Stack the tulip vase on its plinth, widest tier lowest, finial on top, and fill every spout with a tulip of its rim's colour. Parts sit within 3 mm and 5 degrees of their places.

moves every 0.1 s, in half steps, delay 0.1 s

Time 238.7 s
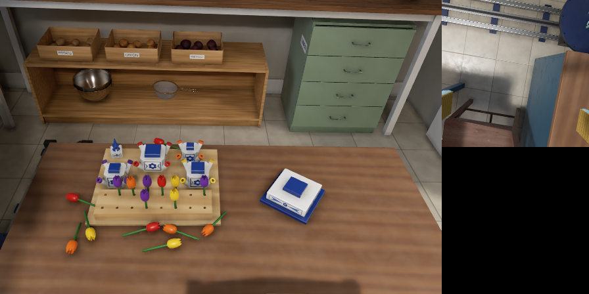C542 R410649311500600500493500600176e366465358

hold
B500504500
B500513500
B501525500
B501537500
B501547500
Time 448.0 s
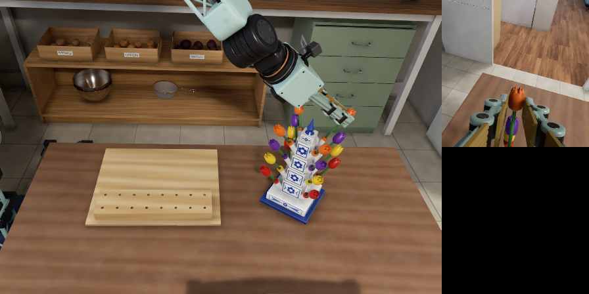C542 R585643445576563517522500403023e434513452

R485526495
R489520498
R494514501
hold
hold
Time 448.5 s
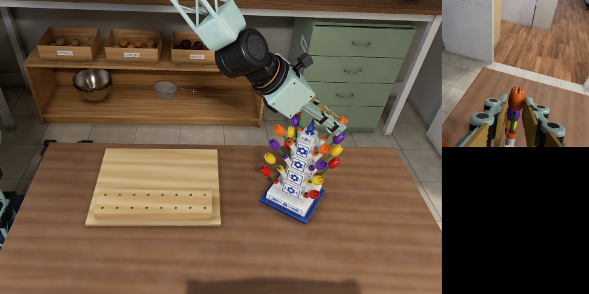C542 R582649444576563517522500403023e434515451

R498502500500500500510
hold
hold
hold
hold
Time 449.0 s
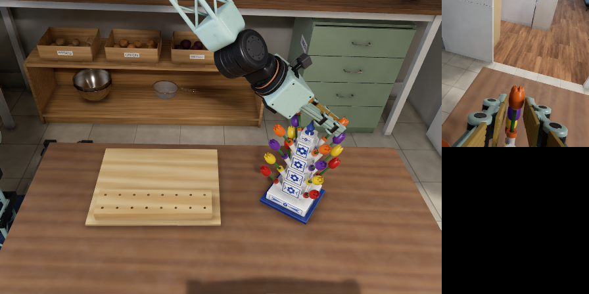C542 R582649444576563517522500403034e434515451

hold
hold
hold
R495470497502500500500
R489442494506498499500
R479430486515494503500
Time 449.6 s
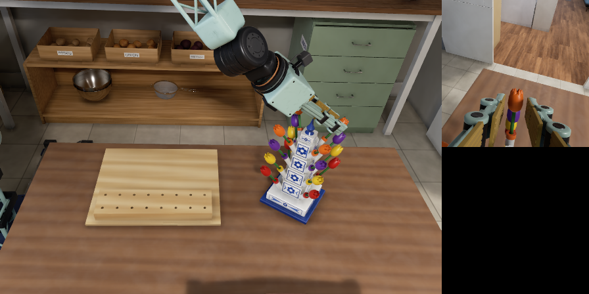C542 R581645444576562518522501403034e433513450

R474440478523488506500
R471448473526486509500
R468446471527484513500
R468452471524482518500
R468460469519482525500
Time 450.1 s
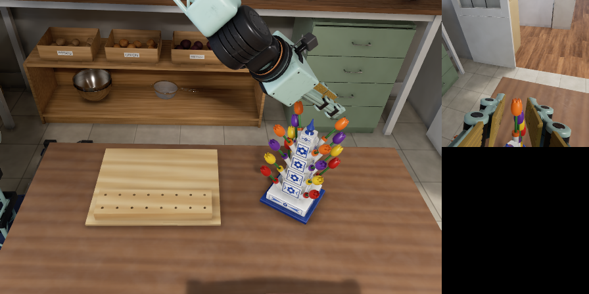C542 R574628438569562537530522407034e426506440

R466458468514484530500
R465456466507488535500
R463458464497492541500
R462460462490498545500
R460462459482504546500
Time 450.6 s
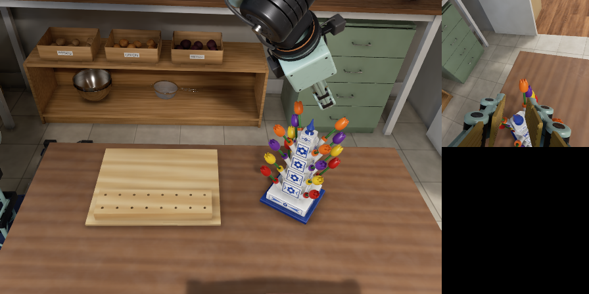C542 R564616429543578546529537412034e425510432

R457464455474512548500
R462478458473516542500
R472504471479512530500
R485520483489506518500
R495516493496502509500
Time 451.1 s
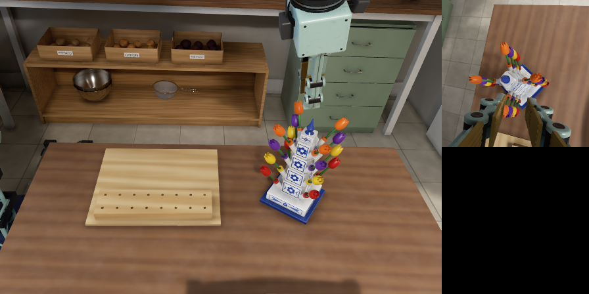C542 R555611419517595527508526404034e430514436

hold
R500500500
hold
hold
hold
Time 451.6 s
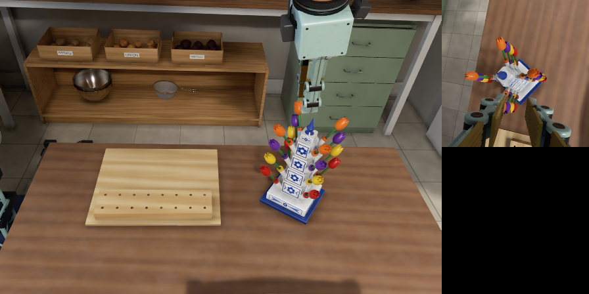C542 R554612419515595526507526404034e431517436

hold
hold
hold
hold
hold
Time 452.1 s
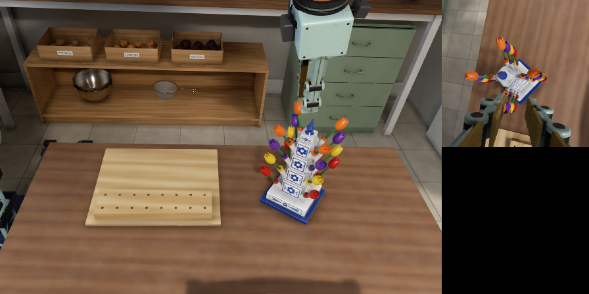C542 R554612419515595526507525404034e431517436

done
